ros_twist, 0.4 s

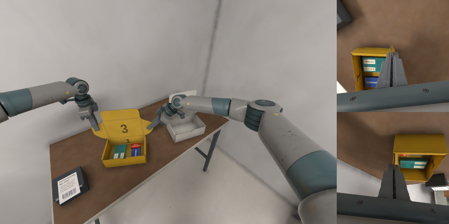R 713 64 151, 10 66 -74, -99 15 0, 2. L 697 353 180, 0 0 -100, 97 25 0, 2. Base. Camera 144 -5 703, 79 -6 -61, -8 -100 0

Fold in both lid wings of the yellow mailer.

right_twist: {linear: {x: -0.030, y: 0.009, z: -0.002}, angular: {x: -0.02, y: 0.01, z: -0.68}}
right_gripper: {position: 0.000}
left_twist: {linear: {x: -0.024, y: -0.010, z: 0.000}, angular: {x: 0.00, y: 0.02, z: 0.68}}
left_gripper: {position: 0.000}
cmd_vel: {linear: {x: 0.000, y: 0.000}, angular: {z: 0.000}}
